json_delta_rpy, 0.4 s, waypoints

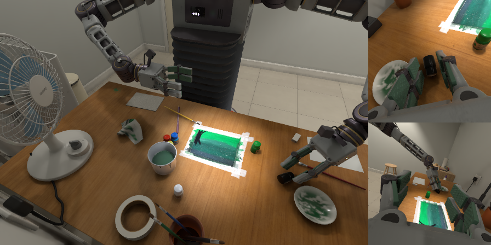R 497 52 192, -1 100 -1, 100 1 0, 81. L 596 443 40, 50 -55 -67, -74 -68 0, 37. Camera 962 266 525, -63 -30 -72, -40 92 -3

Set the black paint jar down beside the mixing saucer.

{"right": {"position": {"x": -0.2, "y": -0.1, "z": 0.2}}, "left": {"position": {"x": 1.0, "y": -0.3, "z": -6.1}, "rotation": {"roll": 0.2, "pitch": -0.2, "yaw": 0.1}}}
